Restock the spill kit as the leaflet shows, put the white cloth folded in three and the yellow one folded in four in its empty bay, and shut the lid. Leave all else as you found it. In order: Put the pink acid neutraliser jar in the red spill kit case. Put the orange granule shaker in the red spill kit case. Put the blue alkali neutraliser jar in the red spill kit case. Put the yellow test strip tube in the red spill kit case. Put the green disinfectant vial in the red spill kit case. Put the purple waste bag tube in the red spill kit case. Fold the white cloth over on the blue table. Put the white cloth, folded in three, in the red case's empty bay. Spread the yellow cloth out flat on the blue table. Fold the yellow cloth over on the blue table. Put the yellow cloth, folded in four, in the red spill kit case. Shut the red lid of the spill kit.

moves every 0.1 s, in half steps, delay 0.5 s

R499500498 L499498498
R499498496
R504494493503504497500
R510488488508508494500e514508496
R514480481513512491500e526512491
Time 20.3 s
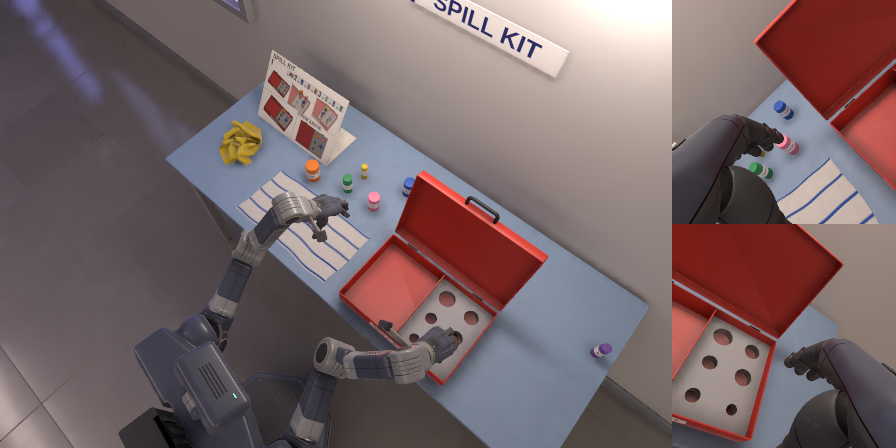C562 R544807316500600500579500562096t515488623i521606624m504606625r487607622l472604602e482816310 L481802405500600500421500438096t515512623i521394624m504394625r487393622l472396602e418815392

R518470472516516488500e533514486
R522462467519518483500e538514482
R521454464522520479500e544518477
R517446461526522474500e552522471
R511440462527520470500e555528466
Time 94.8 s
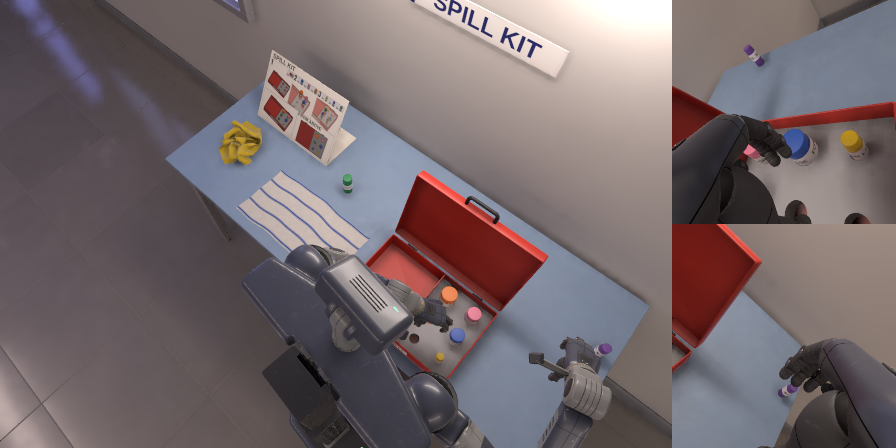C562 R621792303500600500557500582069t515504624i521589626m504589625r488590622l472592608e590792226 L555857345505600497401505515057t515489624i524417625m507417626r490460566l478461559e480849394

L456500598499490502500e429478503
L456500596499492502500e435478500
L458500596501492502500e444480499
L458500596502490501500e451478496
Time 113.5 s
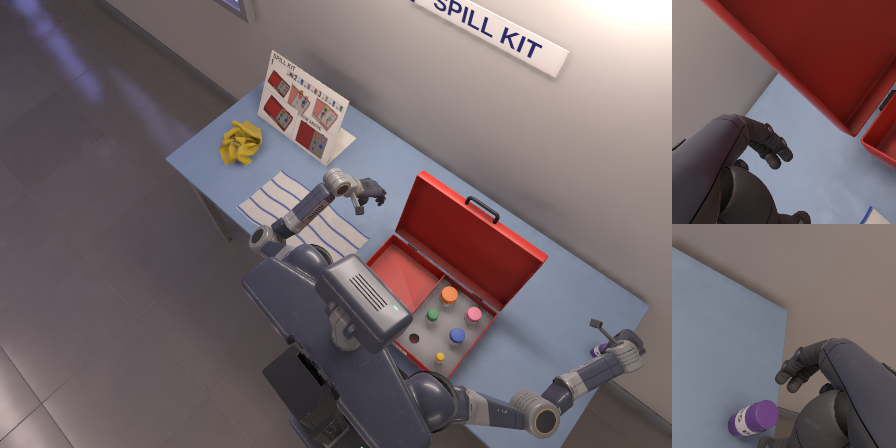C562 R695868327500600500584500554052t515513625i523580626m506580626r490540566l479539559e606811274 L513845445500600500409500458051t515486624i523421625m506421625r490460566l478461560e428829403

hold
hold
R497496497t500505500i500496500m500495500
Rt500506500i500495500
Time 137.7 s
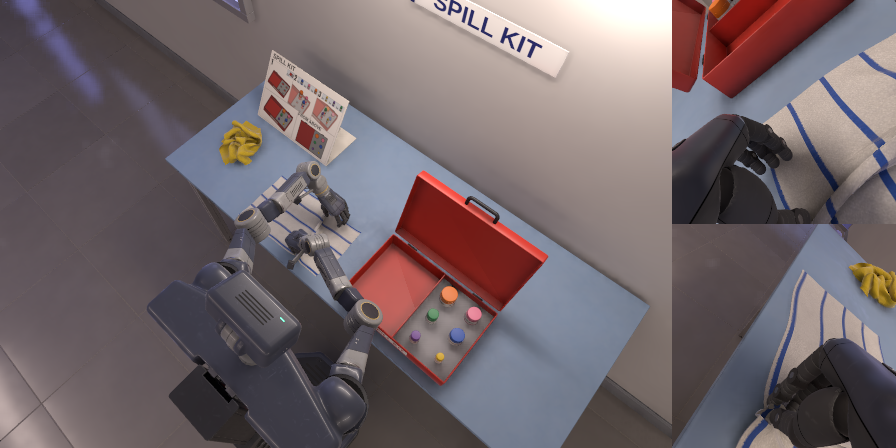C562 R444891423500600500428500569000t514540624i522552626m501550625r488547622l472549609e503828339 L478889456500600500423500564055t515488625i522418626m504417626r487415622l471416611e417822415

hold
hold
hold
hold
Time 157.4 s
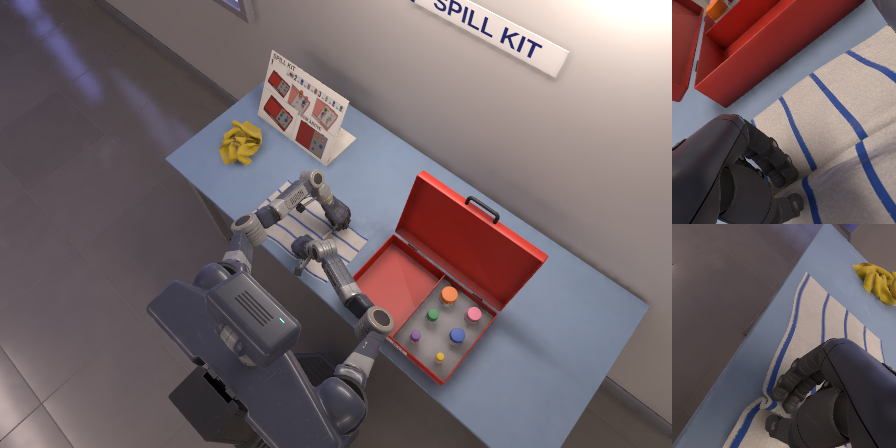C562 R450891417500600501426500568009t515534625i521560626m504556626r487552622l472555609e511831335 L481891449500600499422500563011t515469625i521443626m504443626r487445622l472443609e413827413

Rt501512496i499493497m501496498 Lt501488497i499506498m500502499
Rt502528490i498486494m501492496 Lt503473491i499513495m500504497
Rt504540481i497480491m501489494 Lt505462483i498519491m500506495
Rt505542478i497478489m501488493 Lt506460480i497522490m501509495
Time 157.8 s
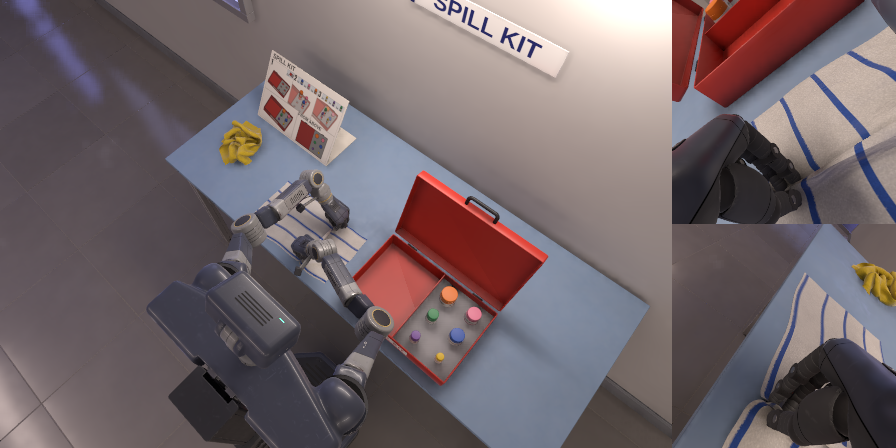C562 R450890417500600501426500568000t515538626i522555626m504551626r487547622l472549609e511831335 L481891449500600500422500563002t514465626i522448626m504448626r487451622l472450610e413827413

hold
hold
Ri496479490 Li497521490
Lt506460479i497522489m499511494
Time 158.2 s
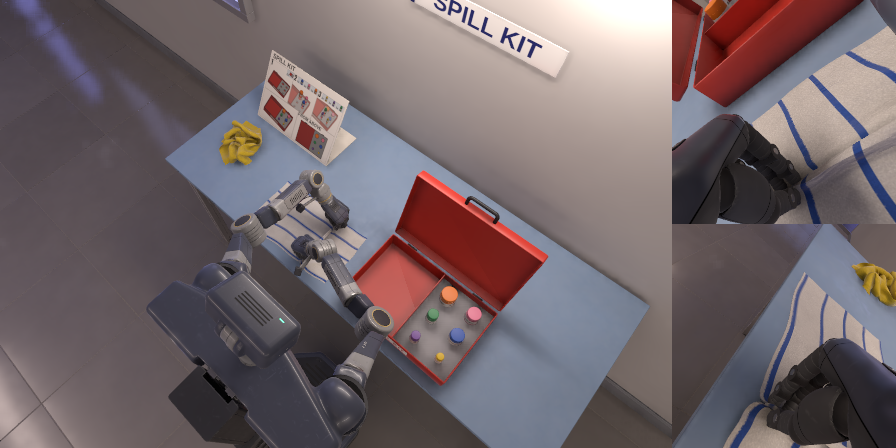C562 R450890417500600501426500567000t515538626i522554626m503551626r487547622l472549609e511831335 L481891449500600500422500563000t514463625i522449626m504450625r487453622l473451609e413827413

hold
hold
R501486496 L499484498
R501464496e513482506 L499462496e485486508
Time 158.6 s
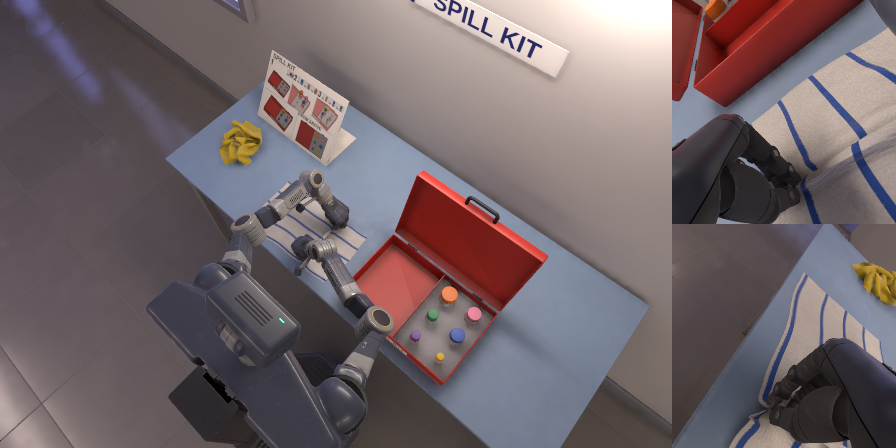C562 R450891417501600501426500568000t514541625i523552626m501550626r487547622l472549609e511831335 L481891449500600500422500563000t514463625i522450626m506449625r487453622l473451609e413827413

R501450498t506539480 L499448496
R501448496 L497448495
R499466496 L499468496
L499488496
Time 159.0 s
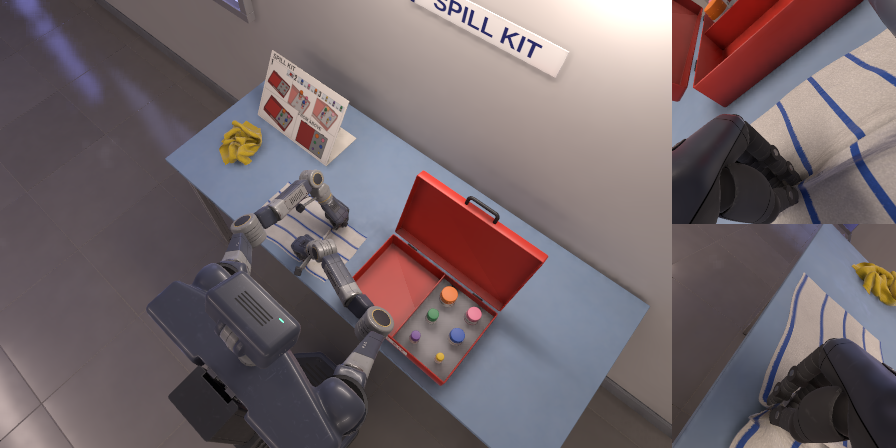C562 R450889417501600500426500567000t513541625i522552626m501550626r487547622l472549609e511830335 L481890449499600500422500563000t512461625i521449626m501450625r487453622l473451609e412827413

hold
Rm504487493
hold
hold
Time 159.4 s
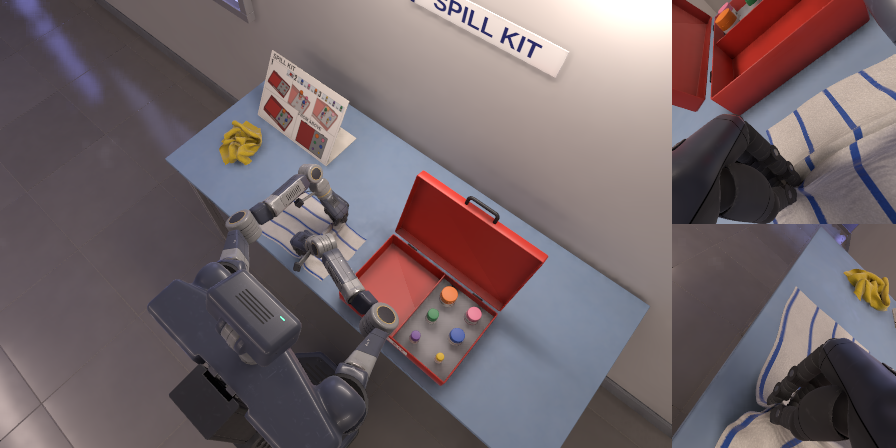C562 R450880417501600500426500567000t513542625i523553626m501551626r487547622l472549609e514827336 L481881449500600500422500563000t511460624i521449626m501450625r487453622l473451609e409824415

R502498494 L501498496
hold
L501498496
hold
R499498498
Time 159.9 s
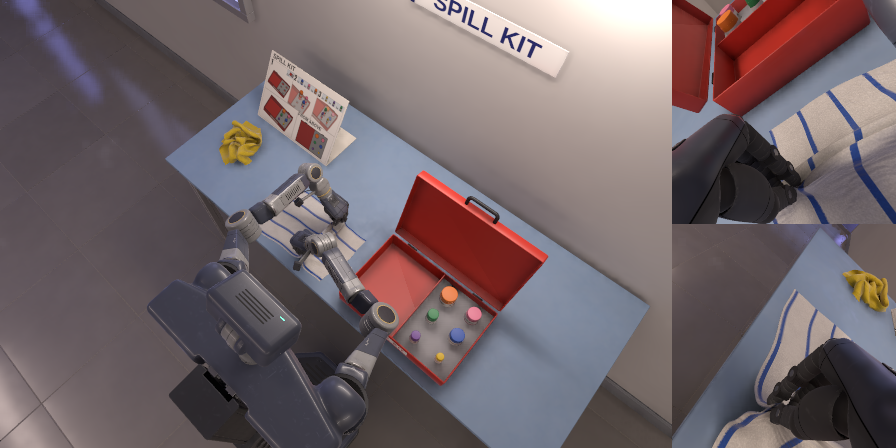C562 R450880417501600500426500567000t513542625i523553626m501551626r487547622l472549609e514827337 L481881449500600499422500563000t511460624i521449626m501450625r487453622l473451609e409824415

hold
R503476497 L503476497
R509438496 L507438498
R511412497500502500500 L509410498500502500500
R512406495e521458512 L509404496e503456520
R512404495e522454510 L511406497500502500500
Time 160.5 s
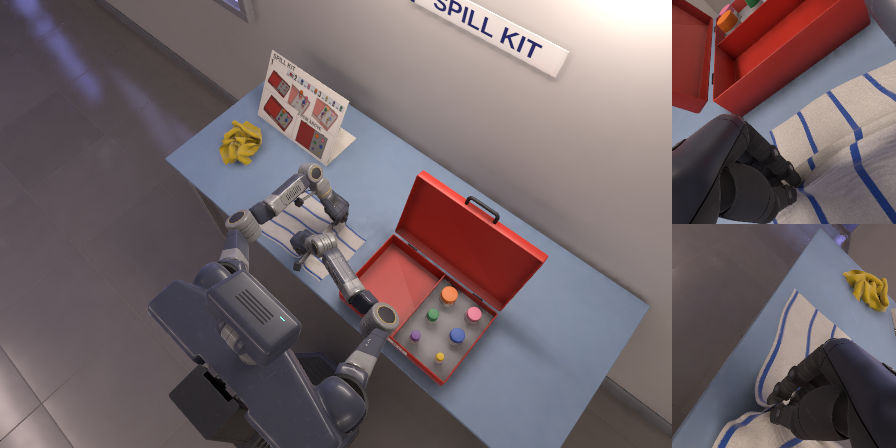C562 R451880417501600500426500567000t513542625i523553626m501551626r487547622l472549609e514827336 L481880448500600499422500563000t511460624i521449626m501450625r487453622l473451609e409824415

R512406493500502500500e516458511 L511406497
R515406492e514460508 L514406494
R519408491e514456508 L517406490500502500500
R522408490e515456506 L520408489
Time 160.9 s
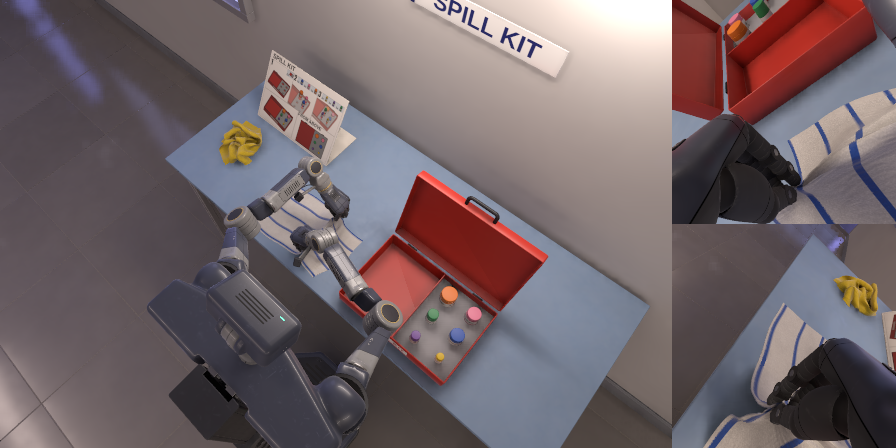C562 R452869417501600500427500568000t513542625i523553626m501551626r487547622l472549609e517823337 L482869449500600500422500563000t511460624i521449626m501450625r487453622l473451609e408820416

R523408486e515456504 L522410488
R526410482e516456502 L525410484
R528412481e517456499 L528410481
R531414478 L531412478
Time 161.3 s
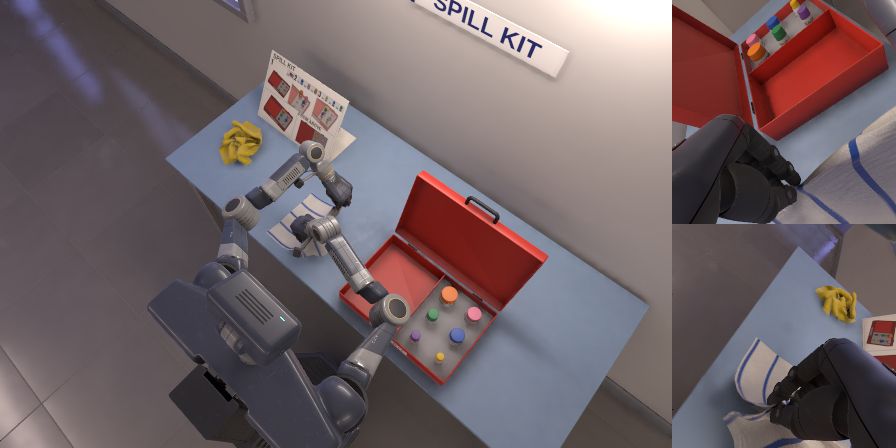C562 R455848416501600500427500569000t513542625i523553626m501551626r487547622l472549609e521813339 L485848448500600500423500564000t511460624i521449626m501450625r487453622l473451609e409810420

R534414476 L534416476
R537420473500502500500 L537420473
R540428468 L540428468
R546438463 L546438461
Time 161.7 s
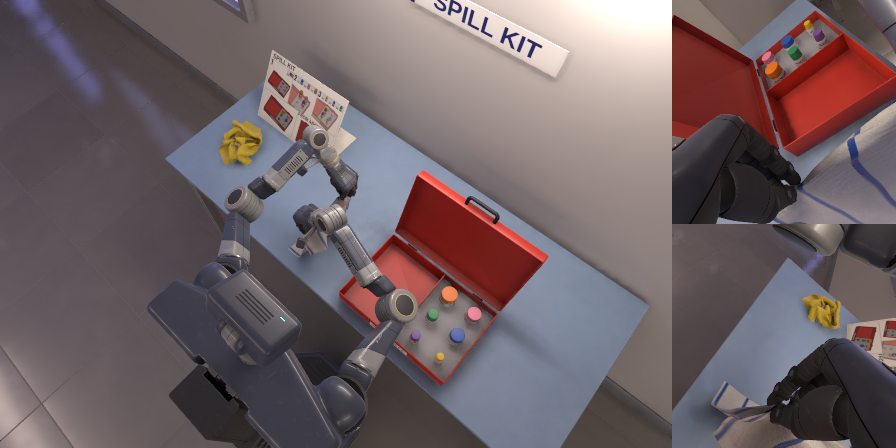C562 R460828414501600500427500569000t513542625i523553626m501551626r487547622l472549609e525803340 L490828446500600500423500564000t511460624i521449626m501450625r487453622l473451609e414799422

R551450458e534476476 L550450456
R554464455 L552464455e544470485
R553474453 L553474453e542476485
R553484453 L553484453e538484484
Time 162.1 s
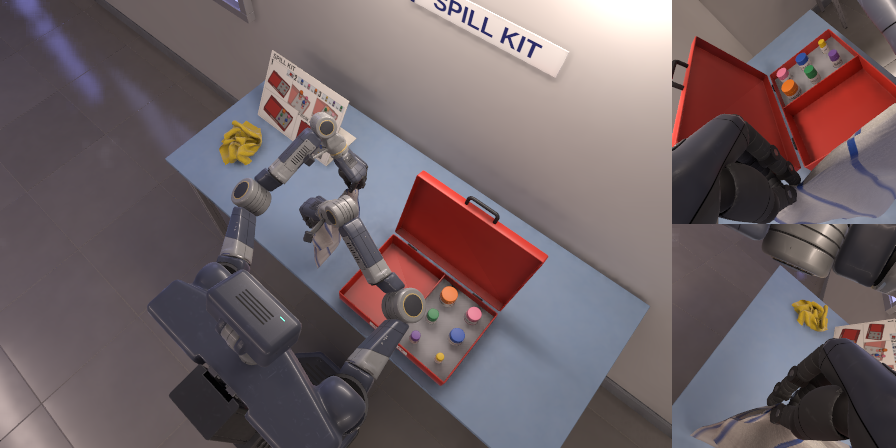C562 R468809409501600500428500569000t513542625i523553626m501551626r487547622l472549609e529795339 L497809442500600499423500564000t511460624i521449626m501450625r487453622l473451609e423789422

R553494453 L551494452
R550498454 L551498452
R550500454 L551498452
R551498452 L549498454
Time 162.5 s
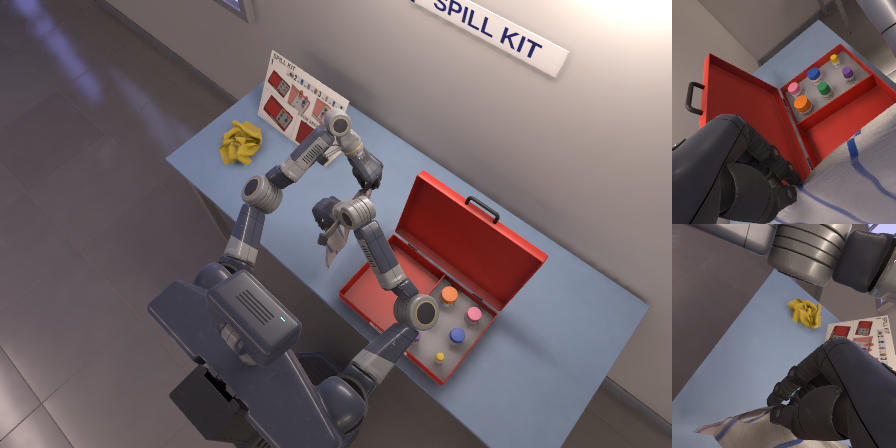C562 R481797399501600501428500569000t513542625i523553626m501551626r487547622l472549609e539790331 L510797432499600499423500564000t511460624i521449626m501450625r487453622l473451609e434780418

R549498452 L549498454
R538498463 L538500463
R518500482 L516500482
hold
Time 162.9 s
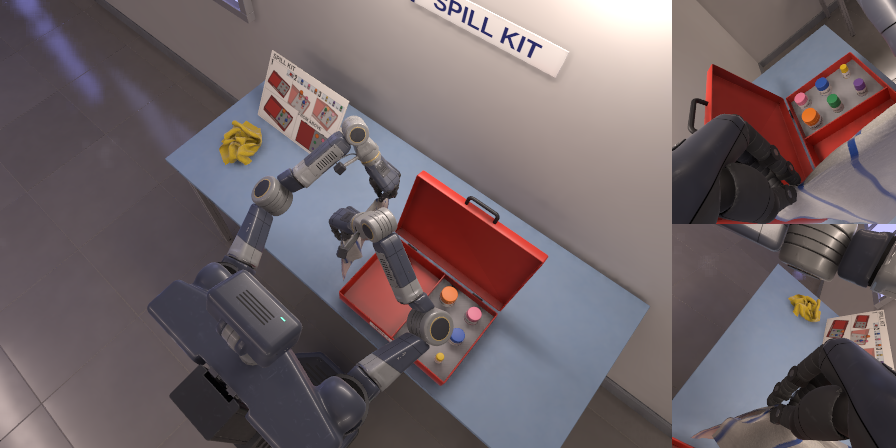C562 R491796391500600501428500569000t513542625i523553626m501551626r487547622l472549609e545792325 L520796423499600499423500564000t511460624i521449626m501450625r487453622l473451609e440779416

hold
R494498500498500499500
L499498498
R499500498
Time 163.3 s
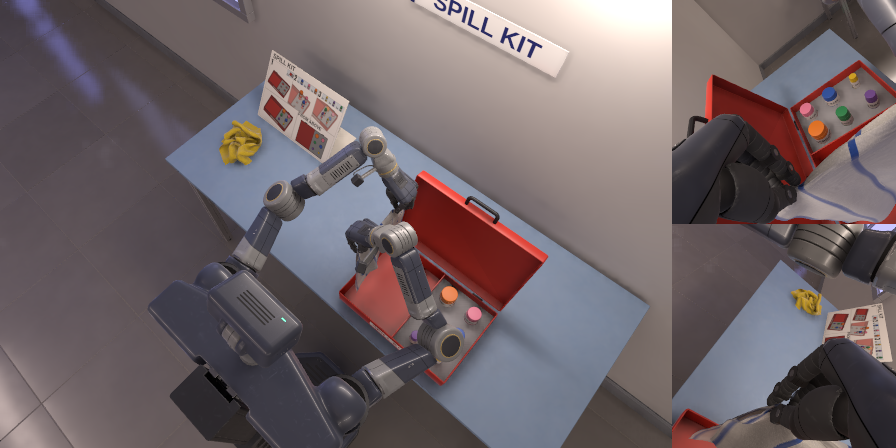C562 R502796381500600501428500569000t513542625i523553626m501551626r487547622l472549609e551796317 L531796414499600500424500564000t511460624i521449626m501450625r487453622l473451609e448778411

hold
hold
hold
hold
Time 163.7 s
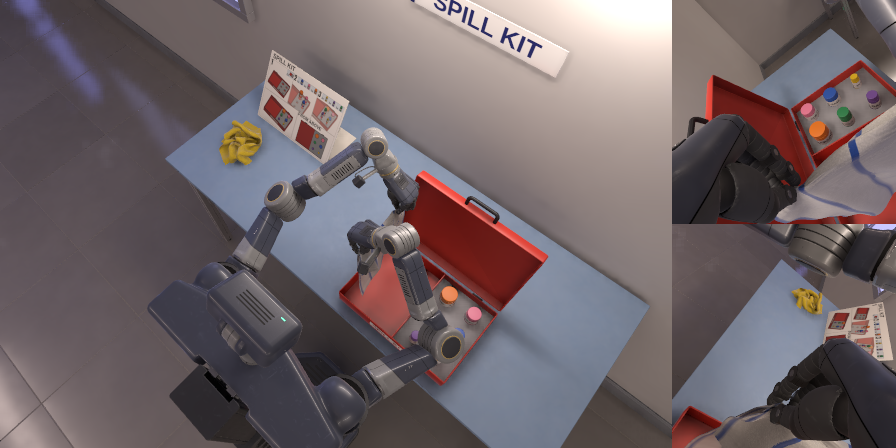C562 R502796381500600500428500569000t513542625i523553626m501551626r487547622l472549609e551796316 L531796414500600499423500564000t511460624i521449626m501450625r487453622l473451609e448778411

hold
hold
R493518488e505512489 L493520490
R488540482e507530481 L488542482
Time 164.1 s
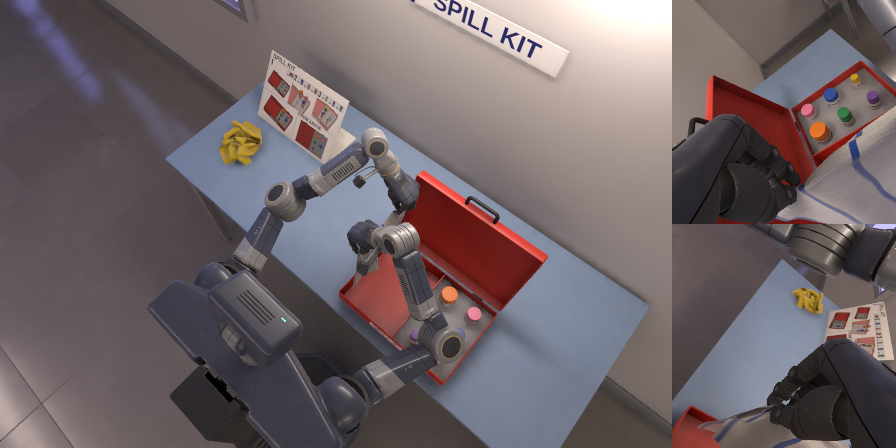C562 R502796381500600500428501569000t513542625i523553626m501551626r487547622l472549609e551796317 L531796414500600499423500564000t511460624i521449626m501450625r487453622l473451609e449778411

R494554486e506542479 L492554485
R500560492e505548476 L498560491e489536509
R509564490e504550472 L509564490e495534503
R517564484 L517564484
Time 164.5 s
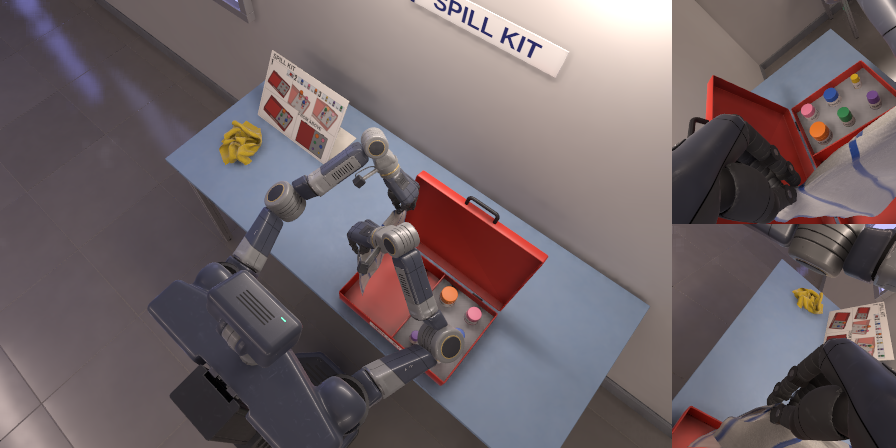C562 R502796381500600500428501569000t513542625i523553626m501551626r487547622l472549609e551796317 L531796414500600499423500564000t511460624i521449626m501450625r487453622l473451609e449778411

R526562474 L526560474
R535558466 L533558466
R540554463 L538556463
R540554463 L540554463
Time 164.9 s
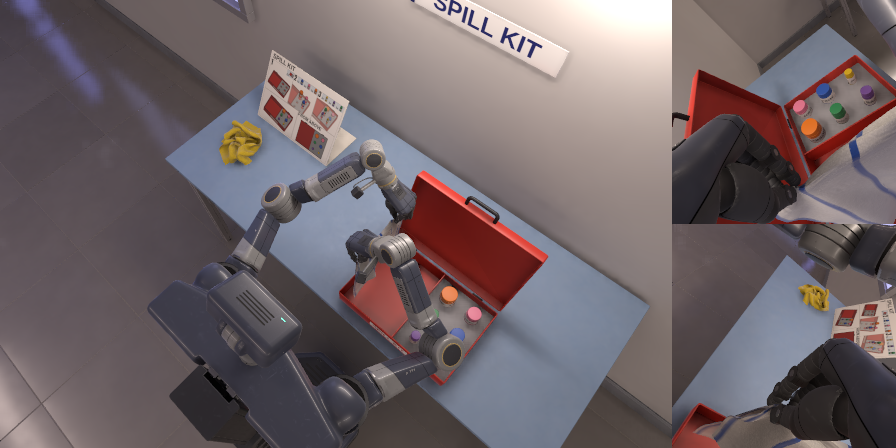C562 R501807379500600500428501569000t513542625i523553626m501551626r487547622l472549609e552804312 L530807411500600500423500564000t511460624i521449626m501450625r487453622l473451609e444787415

R540554463 L540554463
R538554463e492540440 L540554463e532516476
R539554465e490536441 L538554463
R539554465e486536446 L537552465
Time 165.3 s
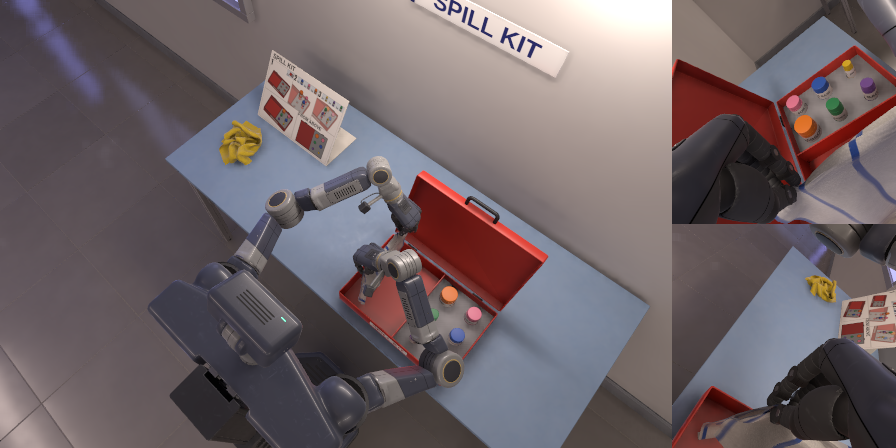C562 R507821374500600500428500569000t513542625i523553626m501551626r487547622l472549609e553816302 L536822406499600499424500564000t511460624i521449626m501450625r487453622l473451609e447794413

R540554463 L539554465
R540554463 L540554463
R539554465 L538554463
R534554468 L532552468
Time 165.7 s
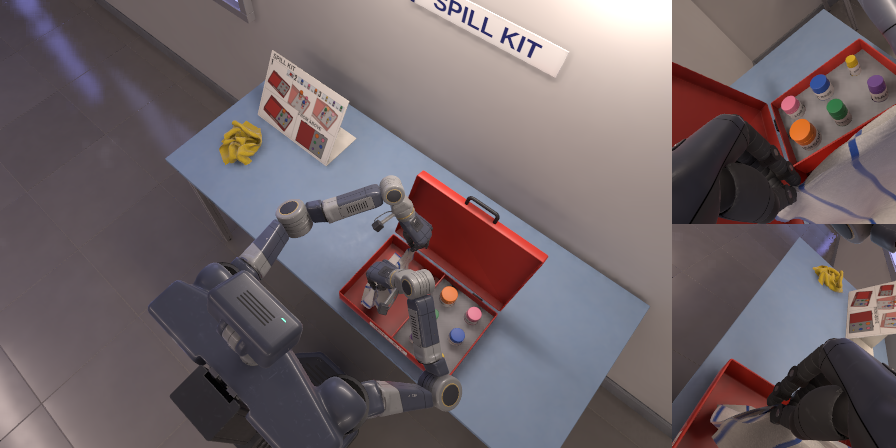C562 R516834366500600500428500569000t513542625i523553626m501551626r487547622l472549609e552826289 L545834398499600499423500564000t511460624i521449626m501450625r487453622l473451609e453799408

R510552486 L510550488
R483550508 L485550508
R466546526 L466546526
R460540532e487512515 L458540532e466524526
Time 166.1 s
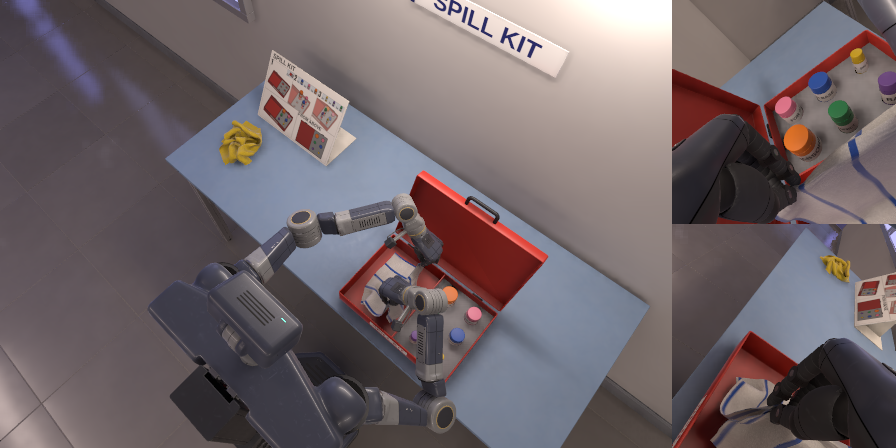C562 R525846358500600500428500569000t513542625i523553626m501551626r487547622l472549609e547835277 L555847390499600499424500564000t511460624i521449626m501450625r487453622l473451609e461803401

R458538530e489510516 L456538531
R459540528e487514517 L458538530
R458540530 L459540528
R458540530 L458540530
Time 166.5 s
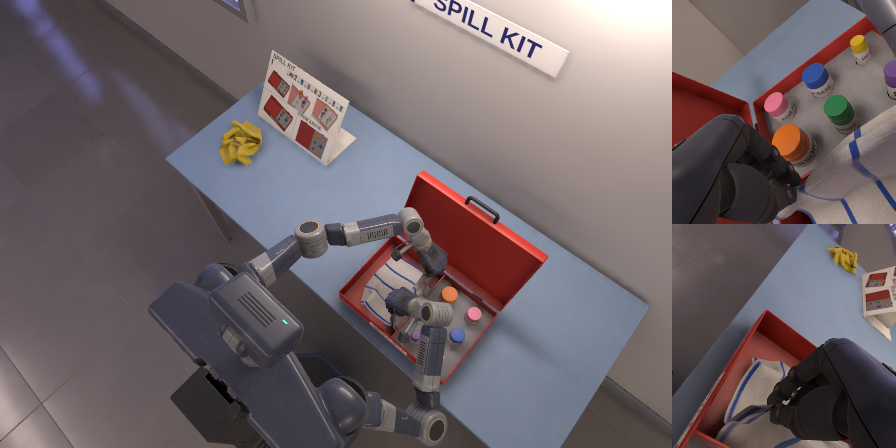C562 R528858355500600500428500569000t513542625i523553626m501551626r487547622l472549609e541841272 L558859387499600500424500564000t511460624i521449626m501450625r487453622l473451609e464809397

R458540530 L458540532
R458540530 L458540532
R458538530 L458538530
R458540530 L459538528
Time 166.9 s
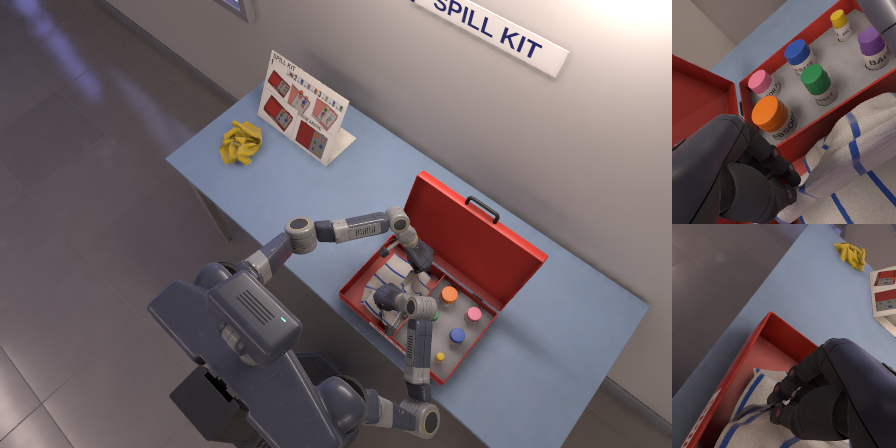C562 R519869363500600499428501569000t513542625i523553626m501551626r487547622l472549609e538845276 L548869395500600500423500564000t511460624i521450626m501450625r487453622l473451609e453816403

R458540530 L459540528
R463536527 L461538526
R477522514 L476522518
Le499494504
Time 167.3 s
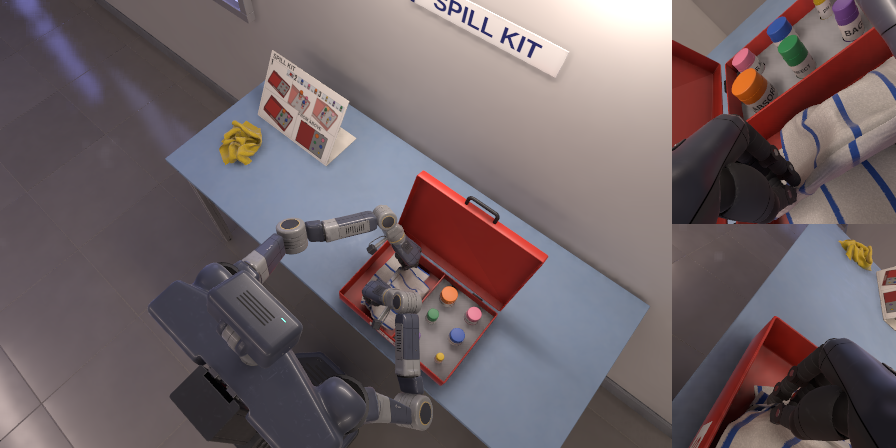C562 R511877369500600499428501569000t513542625i523553626m501551626r487547622l472549609e535848280 L540877401500600500423500564000t511460624i521450626m501450625r487453622l473451609e448821405

R499498498 L499498498
R501498498
hold
hold
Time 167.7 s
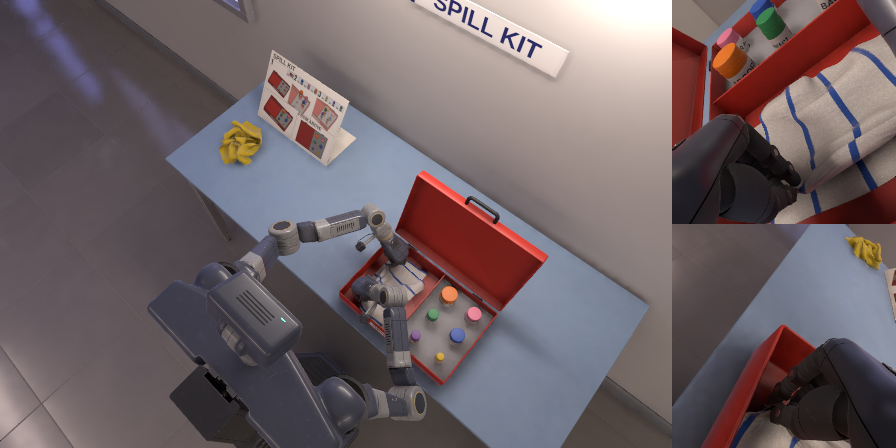C562 R502886376500600499428501569000t513542625i523553626m501551626r487547622l472549609e531850285 L532886408500600499423500564000t511460624i521450626m501450625r487453622l473451609e441826406

hold
Rt506533482i497482491m504489494r500502500l500502500 Lt508467483i498519491m503508495r500498500l499498500
Rt503514493i498495497m503500497r500511501l499507501 Lt505485493i499504497m502499498r499490501l497490501
Rt502490499i499510499m501513499r500515500l499517501 Lt504508499i500488500m501488500r500485501l499481500
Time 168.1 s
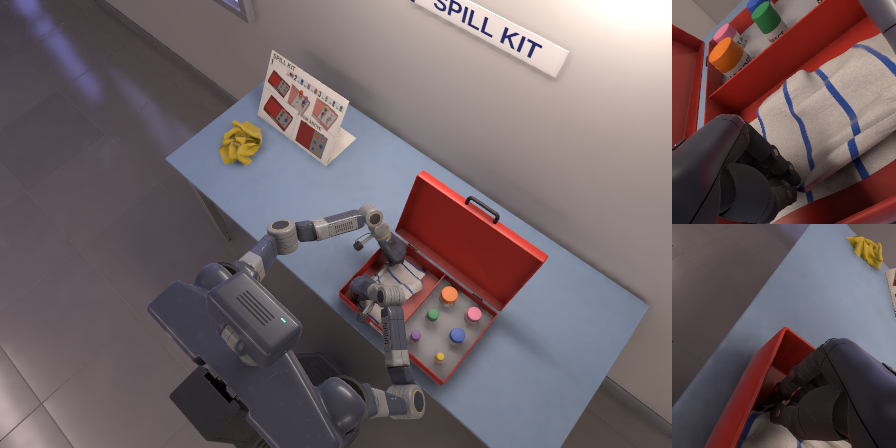C562 R502887376500600500428501569000t513542625i523553626m501551626r487547622l472549609e531850286 L531887409500600500423500564000t511460624i521449626m501450625r487453622l473451609e440825407

Rt501481500i499515500m500513499r500516500l500519500 Lt504516500i500482500m501484500r500482501l501480500
Rt501478500i499515499m500515499r501509499l501512499 Lt503519501i500483499m502484500r501489499l502487499
Rt500487500i500509500m501508500r500508499l501507499 Lt500511501i500490500m501491500r500492499
Rt500496500i500502499m500504500r500505500l501504500 Li500497500m500497500r500496499
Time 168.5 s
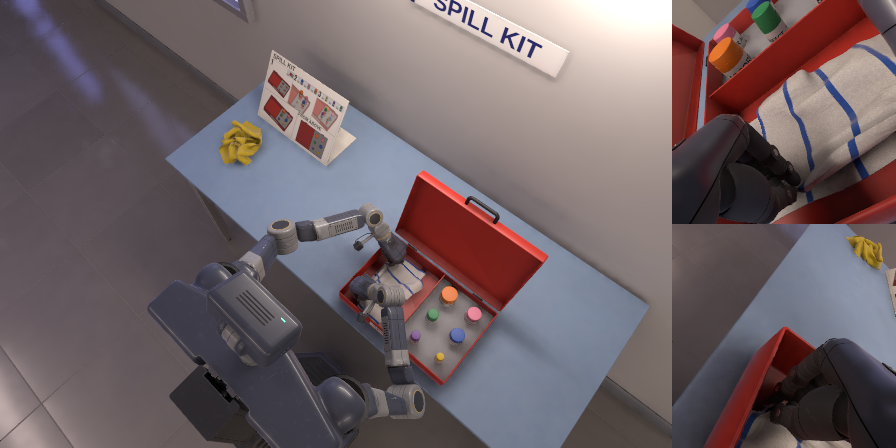C562 R502887376500600500428501569000t514543625i522553626m503552626r487548622l472550609e531850286 L531887409500600500423500564000t511460624i521449626m502449625r487452622l472450609e440825407

Rt500501501i500499500
Rl500501500 Lt500499500
Rt500501500m500502501
hold
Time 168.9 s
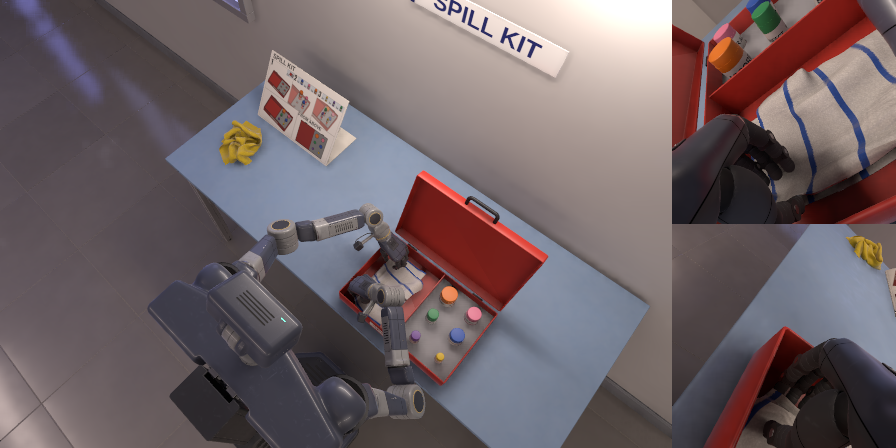C562 R502887376500600500428501569028t515525624i521569625m504567625r488565622l472569609e531850286 L531887409500600500423500564029t515475624i521432625m504431625r488434622l472429609e440825406

hold
hold
hold
R498498501 L496498501
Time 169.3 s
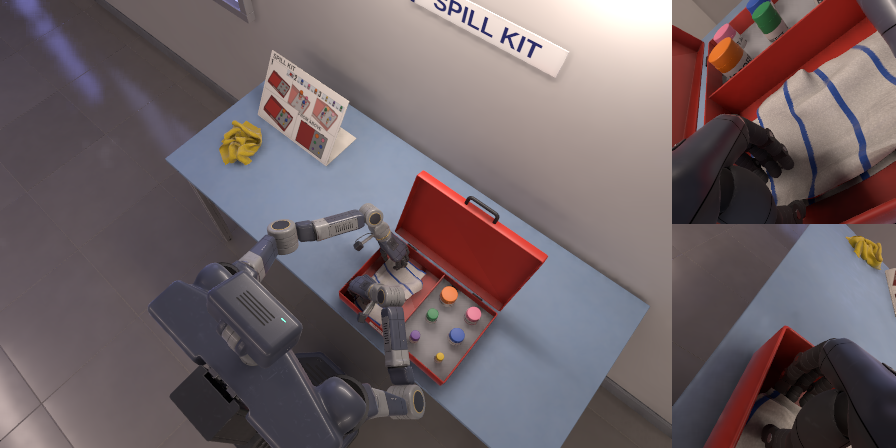C562 R502887376500600500428500569030t515524625i521569625m504569625r487569622l472572609e531850285 L531887409500600500423500564031t515476624i521430625m504430625r487430621l473429609e440825407

hold
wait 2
R498468499e517484507 L499466498
R498434499 L499434498
R499424498m500501500 L498422499
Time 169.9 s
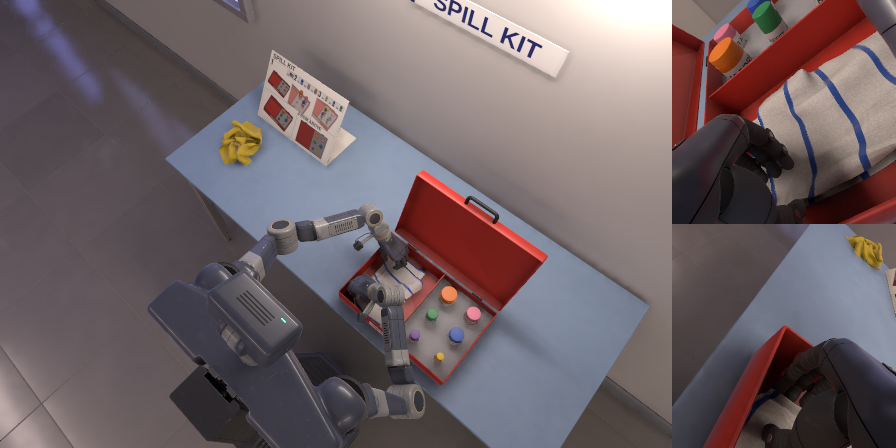C562 R501887376500600500428501569030t515524624i521569625m504569626r487569622l472572609e531850286 L531887409500600500423500564031t515476624i521430625m504430625r487430621l473429609e440825407

R497424497t500504500i500496500m500495500r500495500l500496500 L496424499t500497500i500504500m500504500r500504500l500504500
R498424499t500505500r500494500l500495500 L499424498t500496500i500505500r500505500l500505500
R499430498i500495500m500494499r500494500l500495500 L498430499t500496500i500505500m500504500r500505500l500505500
R499458498t500504500i500495500m500494499r500494500l500495500 L498456499t500496500i500505500m500504500r500505500l500505500
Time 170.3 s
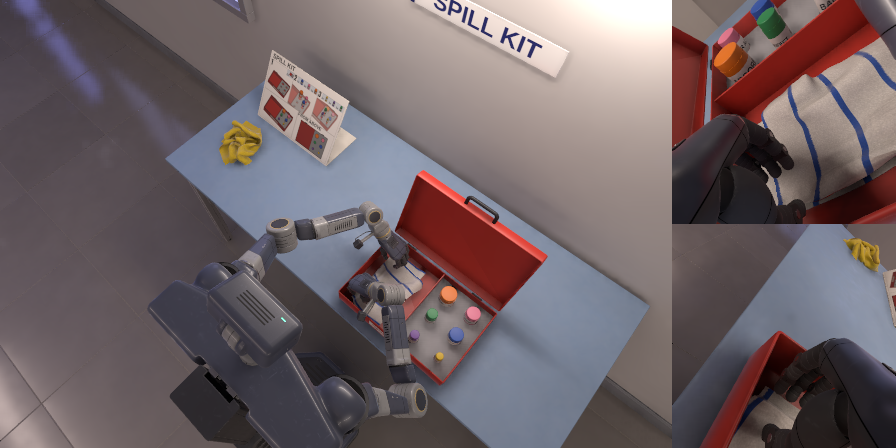C562 R501882377500600500428500569030t515524624i521569625m504570626r487569622l472572609e532849286 L531882409500600500423500564031t515476624i521430625m504430625r487430621l473429609e440824407

Rt500504500i500495500m500495500r500494500l500494500 Lt500497500i500505500m500504500r500505500l500505500
Rt500504500i500495500m500496500r500494500l500494500 Lt500497500i500505500m500504500r500505500l500505500
Rt500504500i500495500m500495500r500494500l500494500 Lt500497500i500505500m500504500r500505500l500505500
Rt500504500i500495500m500495500r500494500l500494500 Lt500496500i500505500m500504500r500505500l500505500
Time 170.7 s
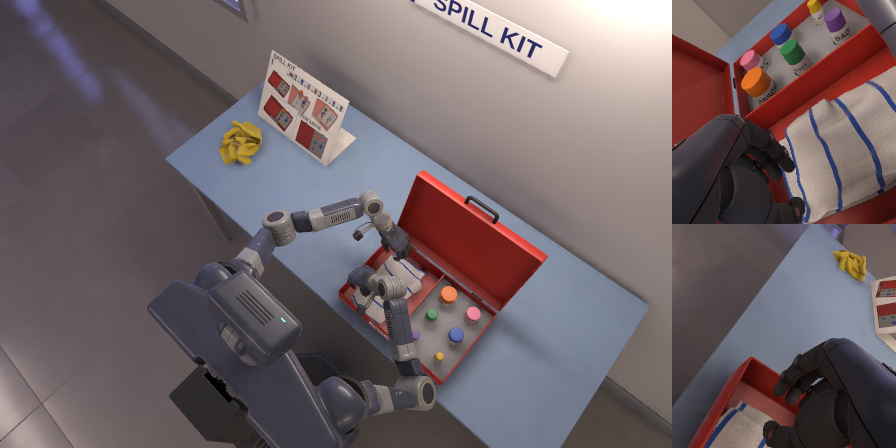C562 R501863376501600500428500569021t515528624i521565625m504565625r487564622l472567609e539842292 L531864409500600500423500564023t515472624i521435625m504434625r487435622l472433609e438817412

Rt500504500i500495500m500495500r500494499l501494500 Lt500496500i500505500m500505500r500505500l500505500
Rt500504500i500495500m500495500l501495500 Lt500496500i500506500m500505500r500505500l500505500
Rt500505500i500495500m500495500r500498500 Lt500496500i500506500m500505500r500505500l500504500 B500502500
Rt499505500 Lt500496500m500505500 B500507500
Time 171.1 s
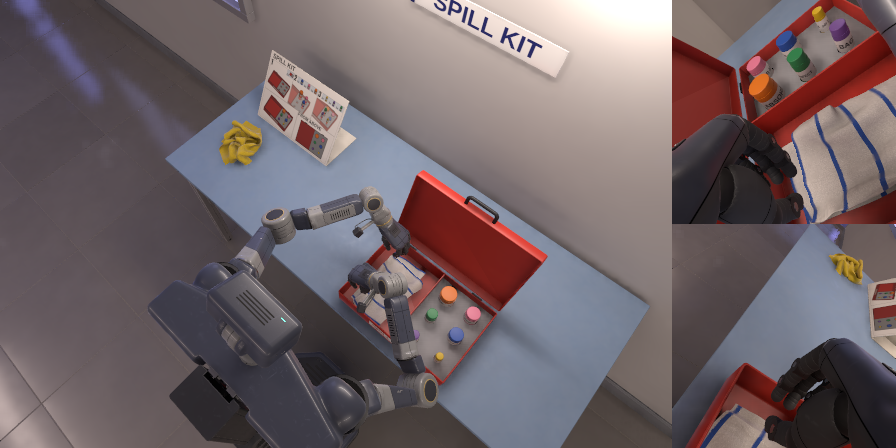C562 R501862376500600500428501569012t515532624i521560625m504560625r487557622l472561609e539841293 L531862409500600500423500564015t515469624i521440625m504438625r487440622l472439609e438817412

R498498499t499505500 Lt500496500m500505500 B500513500
Rt500506498i500496498m500498499 Lt500496500 B500519500
Rt502517493i499489496m500495498 Lt500495500 B501524500
Ri499490496 Lt500494498i500504498m501502499 B501530500
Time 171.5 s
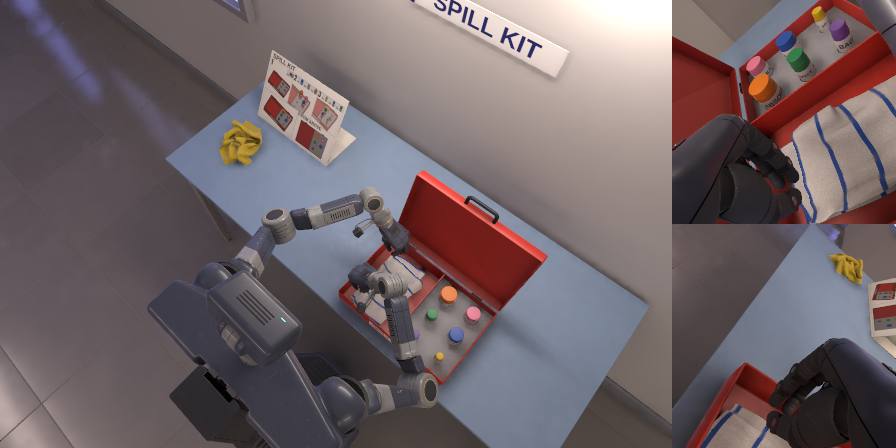C562 R501862377500600500428500569000t516538624i521553626m504552625r487551621l473553609e539841293 L531862409500600500423500564003t515464624i521447626m504445625r487447622l472446609e438817412

Rt501506498i500495498m500499499 Lt501487495i499508497m501503499 B501535500
Rt501502500i500497499m501500500 Lt500495498i499504498m500501499 B501540500
Rt501501499 Lt500497499i499503499 B501545500
Li500503499 B500549501
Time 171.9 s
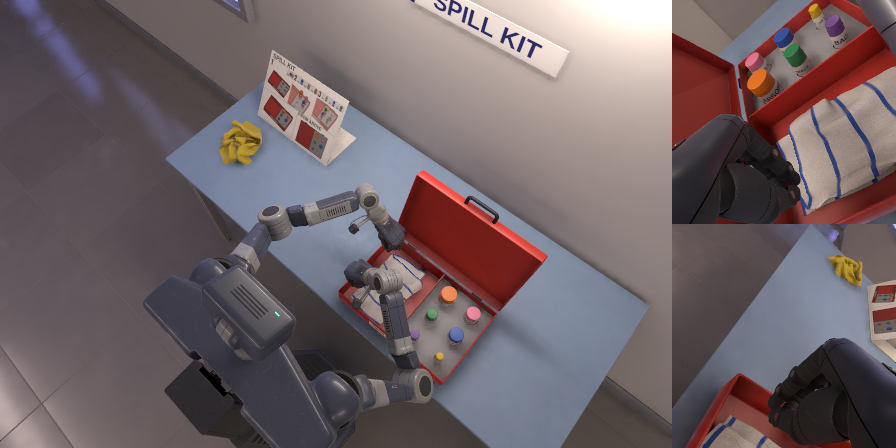C562 R497862381500600500428500569000t515542624i521551625m504550625r487551622l473553609e536841296 L526862413499600500423500564000t515460625i521449626m504450625r487449622l472447609e434817415

Lt501497499 B501553501
B501557500
B501560500
B501562500
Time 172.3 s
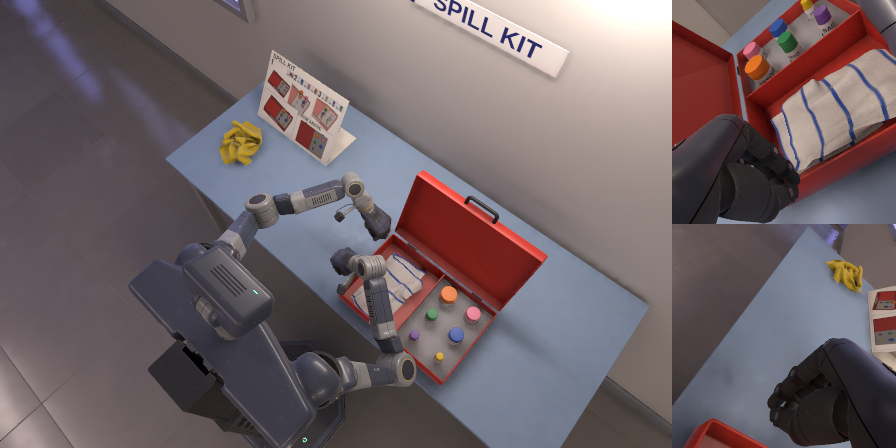C562 R485862392500600500428500569000t515542624i521552626m504550625r487551622l473553609e525841307 L514862425499600500423500564000t515458624i521449626m504450625r487449622l472447609e424817426

B502565500
B501567500
B501568500
B501569500
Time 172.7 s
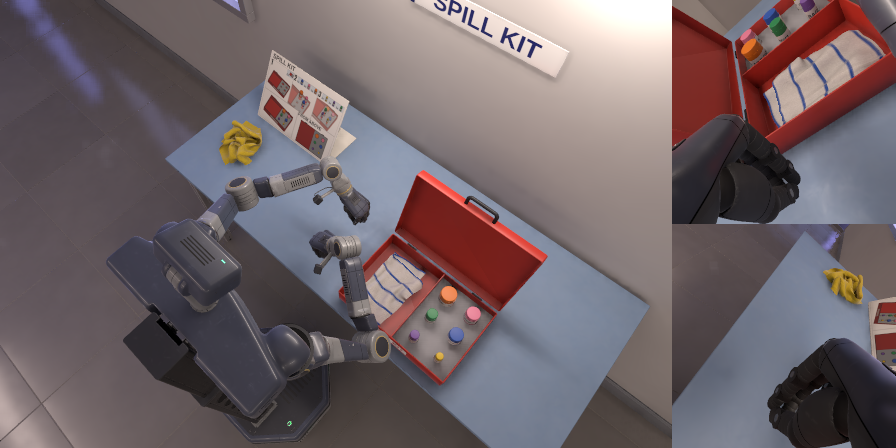C562 R467862409500600500428500569000t515541624i521551626m505550625r487551622l473553609e508841323 L496862442500600500423500564000t515459624i521449626m504450624r487449622l472447609e406817442

B501570501
B501569501
B502568500
B502567500
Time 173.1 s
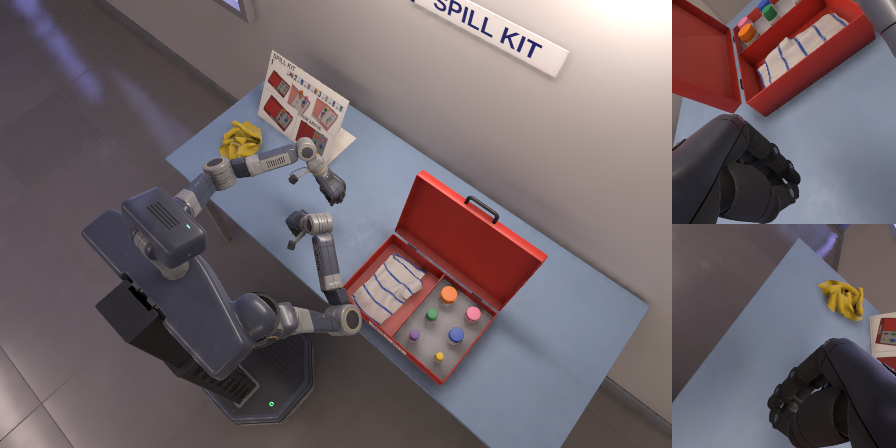C562 R446862429500600500428500569000t515541624i521551626m505550625r487551622l473553609e487841343 L475862462500600500423500564000t515459624i521449626m504450624r487449622l472447609e385817462

B501566500
B501563500
B501560500
B501558500
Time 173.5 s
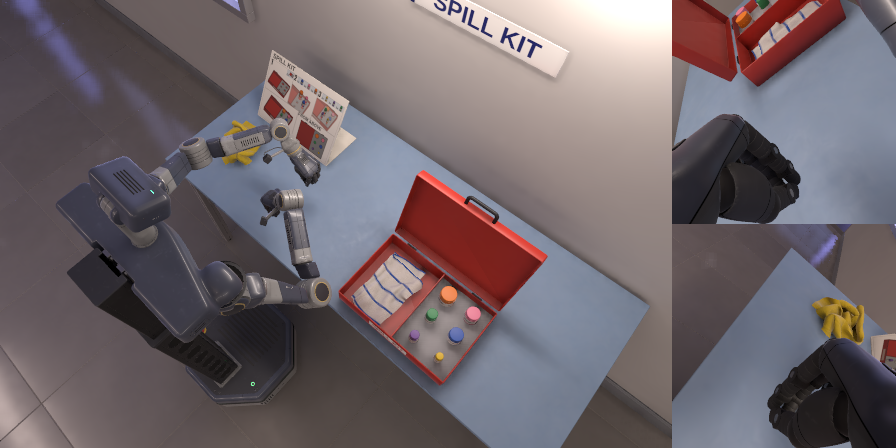C562 R423862451500600500428501569000t515541624i521551626m505550625r487551622l473553609e464841364 L452862484500600499423500564000t515459624i521449626m504450624r487449622l472447609e363817483

B501554500
B501550500
B501546501
B501541500
